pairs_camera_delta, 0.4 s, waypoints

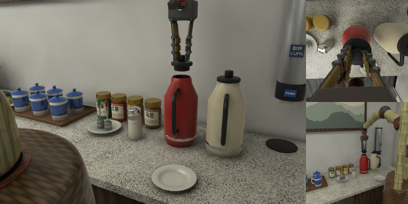R 104 -170 889, 2 95 31, 88 13 -45, 26. Camera 462, -2 -95 -31

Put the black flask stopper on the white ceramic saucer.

position x=-2 y=+3 z=-9 rotation rx=-0.1 ry=+0.0 rz=+0.1 grip=-25
